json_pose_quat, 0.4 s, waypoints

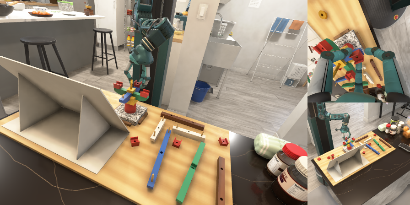R 313 90 147, 7 -3 -100, -47 88 -6, 37, tips 0 -28 152, 23 13 152, -23 13 152. Base. Camera 888 321 444, -82 -21 -54, -32 94 12
{"arm": {"position": [0.313, 0.090, 0.147], "rotation": [0.031, -0.245, 0.969, -0.025], "gripper": 0.037, "thumb": [0.000, -0.028, 0.152], "index": [0.023, 0.013, 0.152], "middle": [-0.023, 0.013, 0.152]}, "base": [0.000, 0.000, 0.000]}

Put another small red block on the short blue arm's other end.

{"arm": {"position": [0.312, 0.081, 0.188], "gripper": 0.044, "thumb": [0.000, -0.030, 0.153], "index": [0.026, 0.015, 0.153], "middle": [-0.026, 0.015, 0.153]}, "base": [-0.001, 0.000, 0.000]}
